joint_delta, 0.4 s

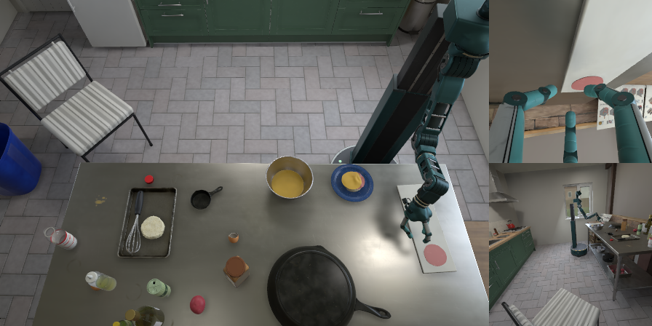R joints 0 23 91 -17 -86 -76, 634 23 966, 56 38 -74, -5 90 43, 51, tips 0 -34 153, 29 17 153, -29 17 153. Torso joints 756. Base. Camera 1149 -581 2306, -46 -12 -88, -22 98 -2

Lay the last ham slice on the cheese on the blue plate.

R462550433464569279501i500500500m500500500 B500500500
